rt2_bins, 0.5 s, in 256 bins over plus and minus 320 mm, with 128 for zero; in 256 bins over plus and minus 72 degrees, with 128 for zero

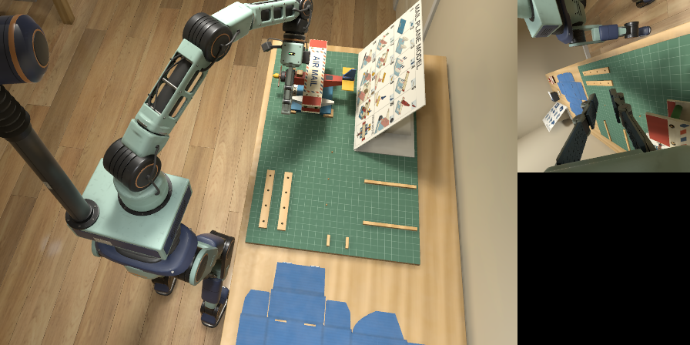R 392 -311 1040, -72 -9 -69, 69 9 -72, 28. Base. Camera -475 -480 2176, 48 14 -87, 27 -96 -1

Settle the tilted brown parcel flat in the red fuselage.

0 128 128 128 128 128 128 204 158 132 128
